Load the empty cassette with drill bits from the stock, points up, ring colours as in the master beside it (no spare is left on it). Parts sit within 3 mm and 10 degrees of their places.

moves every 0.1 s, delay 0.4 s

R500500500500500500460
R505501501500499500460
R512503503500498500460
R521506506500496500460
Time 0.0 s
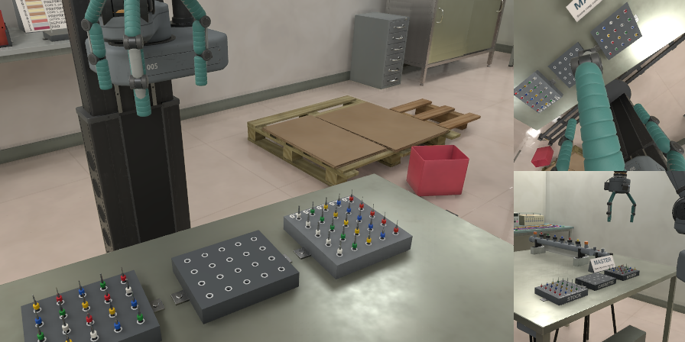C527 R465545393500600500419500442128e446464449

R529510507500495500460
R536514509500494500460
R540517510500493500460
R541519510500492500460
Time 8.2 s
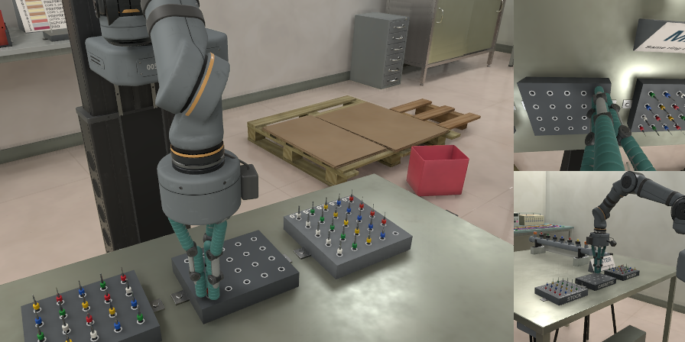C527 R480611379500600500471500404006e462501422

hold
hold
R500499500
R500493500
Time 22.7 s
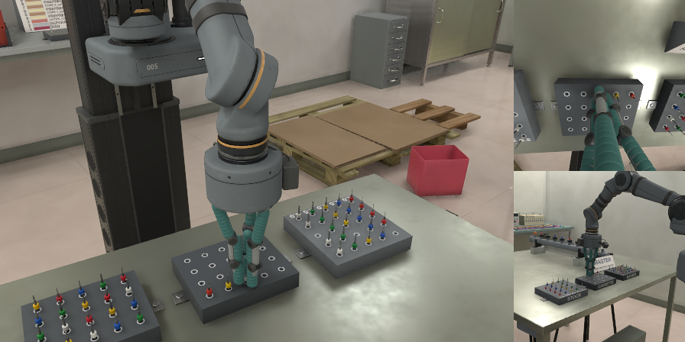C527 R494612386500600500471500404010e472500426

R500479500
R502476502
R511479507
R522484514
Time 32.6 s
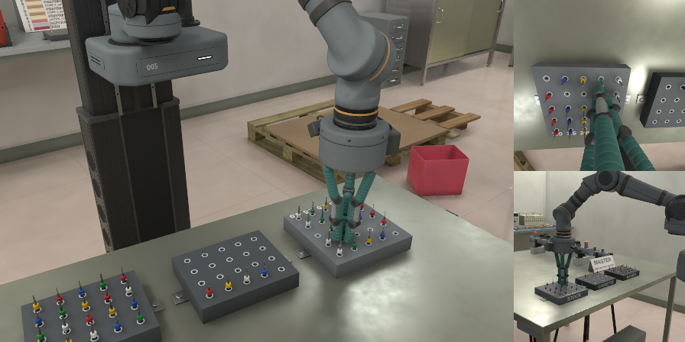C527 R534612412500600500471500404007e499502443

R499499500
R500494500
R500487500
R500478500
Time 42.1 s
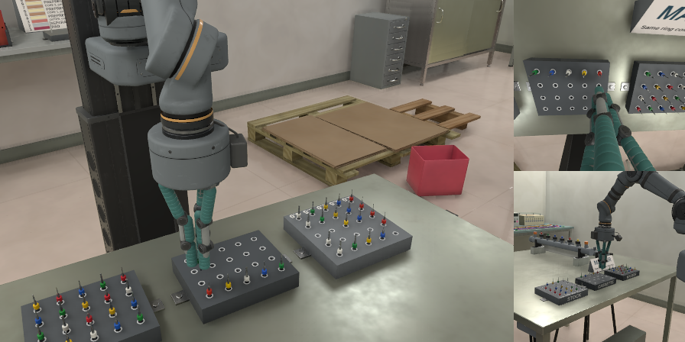C527 R477603386500600500471500404006e460490427

R500508500
R500505500
hold
hold
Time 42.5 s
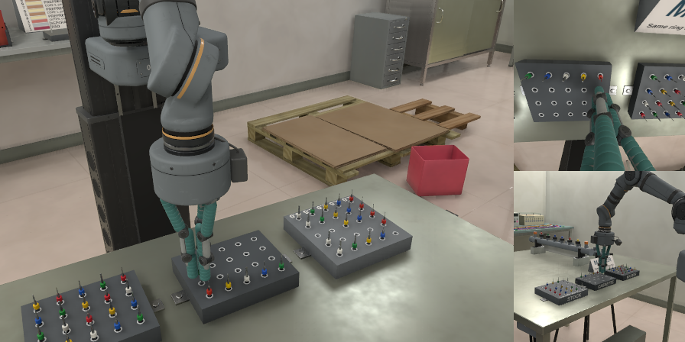C527 R477609386500600500471500404006e461494425

R500501500500500500510
R500501500500500500509
hold
hold
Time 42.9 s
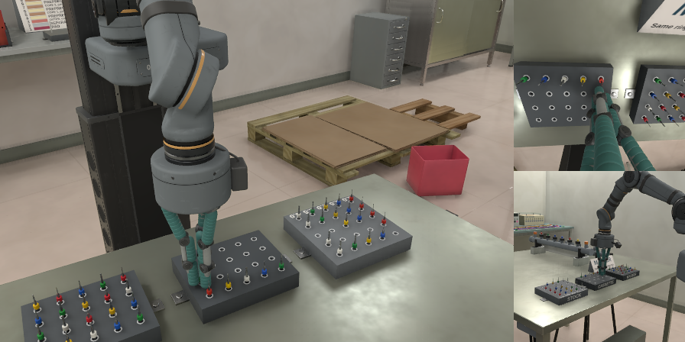C527 R477612386500600500471500404006e461496424

R500498500
R500493500
R500486500e495493504
R500480500
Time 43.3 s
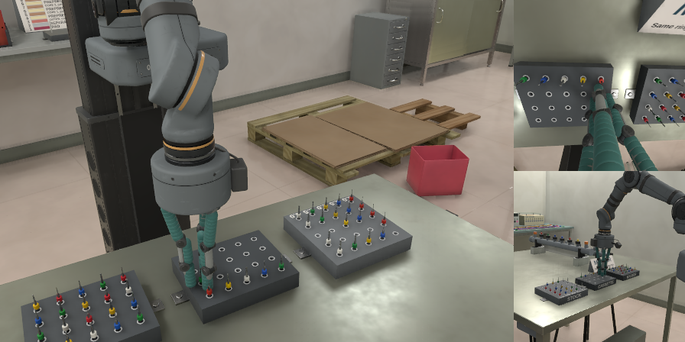C527 R477612386500600500471500404015e461496424

R501476501
R509479507
R518484515
R527491523
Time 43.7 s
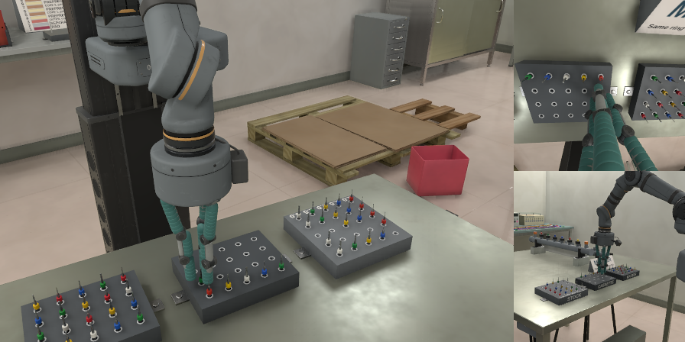C527 R477608386500600500471500404015e460494425

R533494528
R536497530
R536499530
R536499530
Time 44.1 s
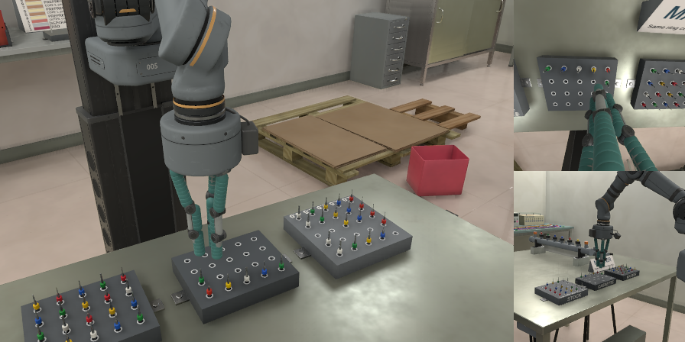C527 R482599390500600499471500404015e461488430

R536500531
R536500530
R536500529
R532502526
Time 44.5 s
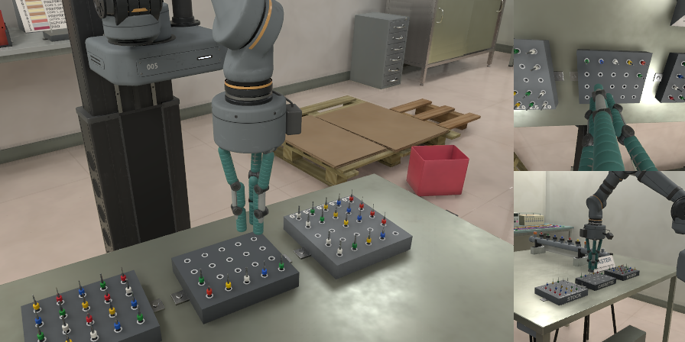C527 R495598401500600499471499404015e471484437

R526506523
R518509515
R511513509
R505518504
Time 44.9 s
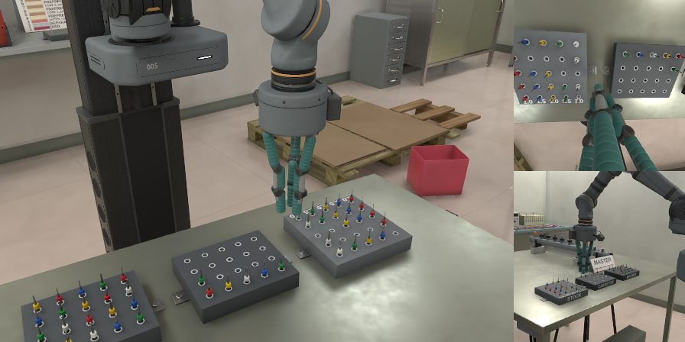C527 R513598416500600500471499404015e482483445

R502521501
R500519499
R500516499
R500510500
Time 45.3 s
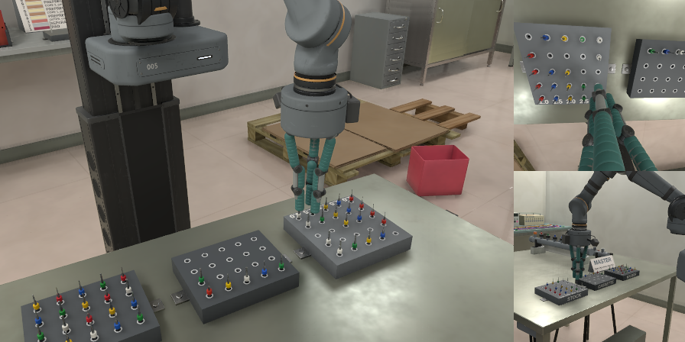C527 R520602422500600500471500404015e489485448

R499505500
hold
hold
hold
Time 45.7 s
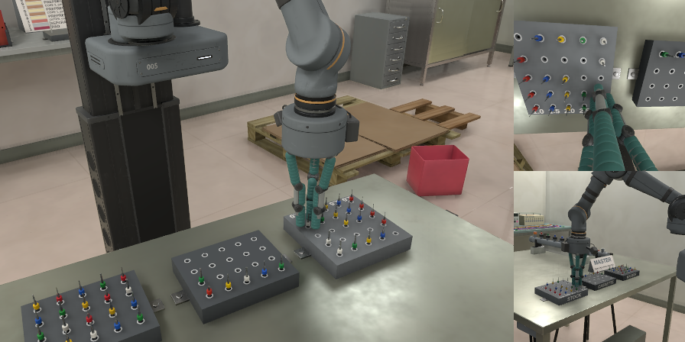C527 R520611422500600500471500404015e492490446

R500500500500500500485
hold
hold
hold
hold
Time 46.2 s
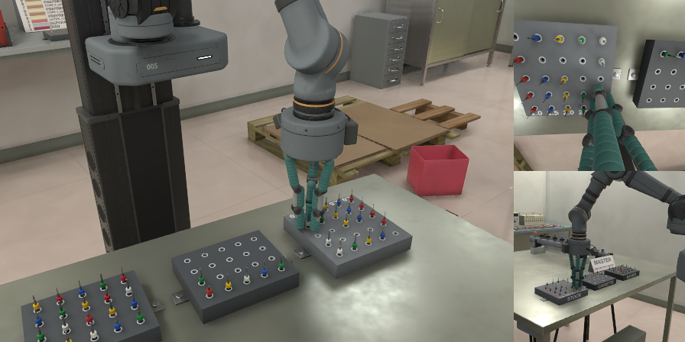C527 R520612422500600500471500404015e492491446

hold
hold
hold
R501499500
